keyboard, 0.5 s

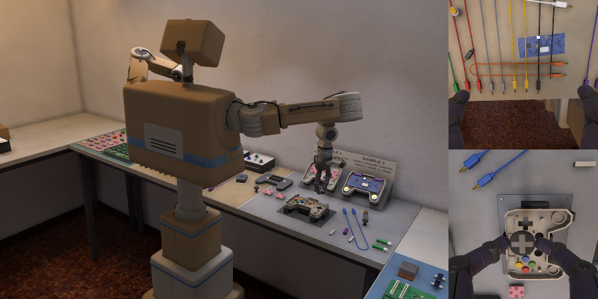R 384 682 1379, 1 100 0, -66 0 -75, 30, tips 0 -25 146, 0 22 147. L -193 592 1792, 0 100 0, 79 0 -61, 126, tips 0 75 146, 0 -74 147. Base. Camera 793, 0 35 94, 100 0 0

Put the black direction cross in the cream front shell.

R> f44 s6 x15 L> s1
